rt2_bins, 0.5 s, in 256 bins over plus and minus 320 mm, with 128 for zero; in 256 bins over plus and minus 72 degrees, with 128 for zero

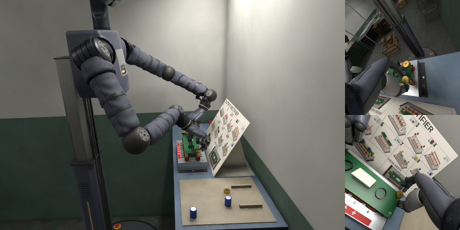R 453 -34 959, 0 -1 -100, 99 14 0, 29, tips 16 24 124, 24 68 126, 6 68 125, -10 42 57, -22 41 52. L 447 183 962, 0 1 -100, 87 49 0, 29, tips 15 -25 125, 24 -68 125, 6 -69 125, -10 -42 56, -22 -41 51. Base. Camera 369 -1039 1475, -3 95 -32, 100 2 -4

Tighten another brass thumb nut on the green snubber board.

0 128 128 127 128 128 221 175 128 128 128 128 127 128 128 128 128 128 128 130 128 127 130 128 128 128 128 129 216 176 128 128 128 128 128 128 128 128 128 128 129 131 128 128 131 128 128 128
